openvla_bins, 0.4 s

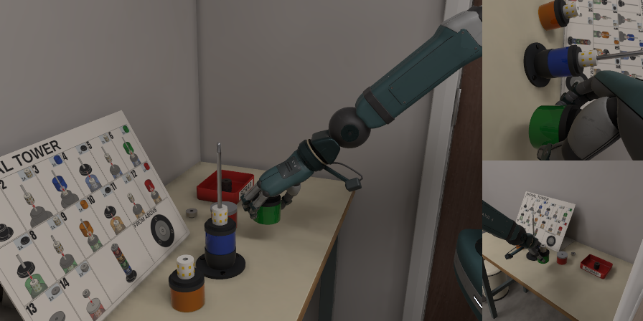R 53 96 981, -23 62 75, -91 14 -40, 51, tips 15 13 125, 24 79 126, 6 79 125. Camera 506, 0 -94 -34

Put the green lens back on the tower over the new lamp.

123 67 101 128 126 128 97 128 128 128 128 128 128 128 128 128
